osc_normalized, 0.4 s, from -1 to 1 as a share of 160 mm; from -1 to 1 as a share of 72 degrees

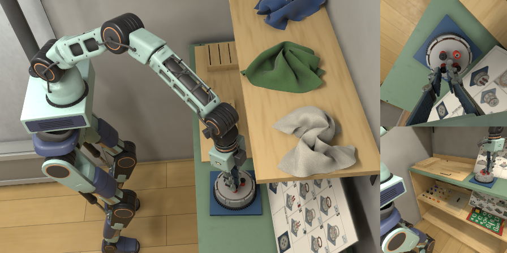R 554 -400 963, 8 -6 -99, 63 77 1, 15. Base. Camera 476 -1106 2109, -2 63 -77, 99 -8 -9

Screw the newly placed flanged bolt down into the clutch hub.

[0.004, -0.002, 0.001, -0.059, 0.048, 0.714, 0.79, 0.000, 0.000, 0.000]
